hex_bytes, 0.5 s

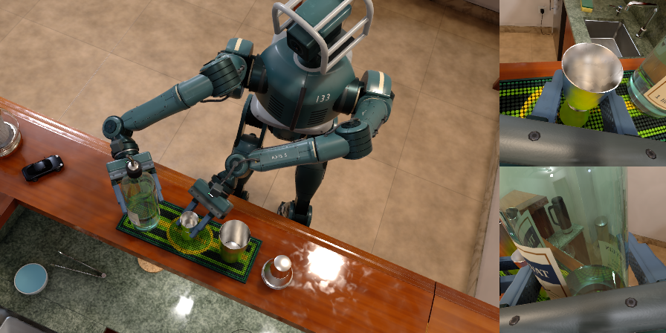R -146 1140 522, 38 18 -91, -92 0 -39, 81. L -34 1215 493, -59 47 -66, -75 -1 66, 38. Base. Camera 2335, 9 87 49, 99 -11 0

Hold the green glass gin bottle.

9858869047738024FE7EDA3C80F6CE7A5805841BAD800800800
